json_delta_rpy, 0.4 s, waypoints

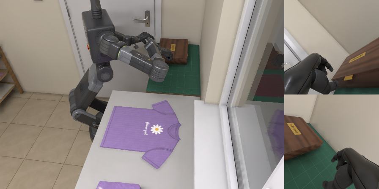R 425 -117 139, 14 14 -98, 99 -1 14, 40, tips 15 9 124, 15 84 126, 6 44 74, -10 41 65, -22 39 59. L 424 215 119, 69 18 -70, -71 -4 -71, 17, tips 15 -24 124, 15 -69 126, 6 -44 74, -10 -40 66, -21 -39 59. Base. Camera -132 -1427 1102, 19 71 -67, 95 -30 -5

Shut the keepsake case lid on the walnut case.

{"done": true}
